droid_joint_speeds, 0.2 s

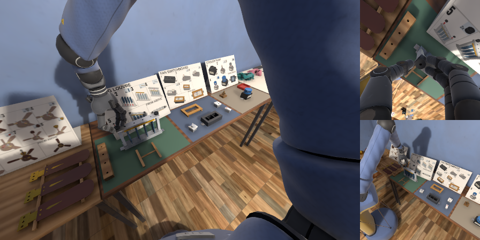R joints 141 -7 -130 107 -32 37 -125, 625 192 175, 0 -1 -100, 86 -51 0, 28, tips 0 -26 176, 15 24 178, -15 24 178. Torso joints 566. Base. Camera 138 -20 589, 73 -17 -66, -23 -97 0

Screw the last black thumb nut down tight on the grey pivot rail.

[0.13, -0.12, -0.18, 0.03, 0.31, 0.03, -1.46, 0.82, 0.000, 0.000, 0.000, 0.000, 0.000, 0.000, 0.000, 0.000, 0.000, 0.000, 0.000, 0.000, 0.00]
